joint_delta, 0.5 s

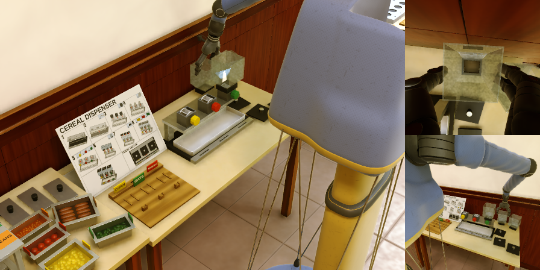R joints 81 42 -119 66 -41 0 -152, 935 -486 150, 25 0 -97, 2 -100 0, 106, tips 0 -66 177, 15 62 178, -15 62 178. Torso joints 947. Base. Camera -559 1402 1522, 50 -62 -60, -78 -63 1

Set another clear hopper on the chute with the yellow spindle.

R544512519619443436575485t500516500i500486500m500486500 B500500500
